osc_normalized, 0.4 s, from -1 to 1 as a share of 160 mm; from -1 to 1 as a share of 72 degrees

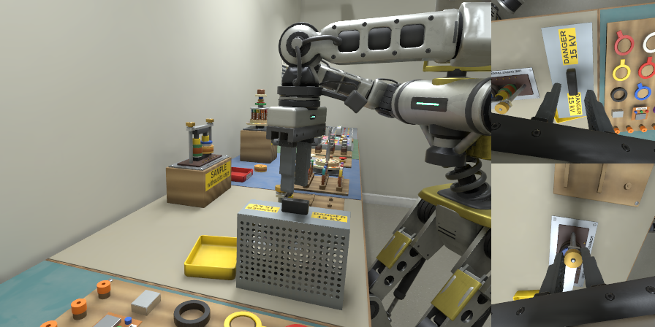R 439 -61 131, 0 0 -100, -99 17 0, 25. L 546 225 192, 0 0 -100, 76 65 0, 37. Base. Camera 739 704 335, -22 -95 -22, -98 22 2

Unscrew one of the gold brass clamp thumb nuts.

[0.000, 0.000, 0.000, 0.000, 0.000, 0.000, 1.00, 0.063, -0.031, 0.037, 0.006, -0.005, -0.617, 0.35, 0.000, 0.000, 0.000]
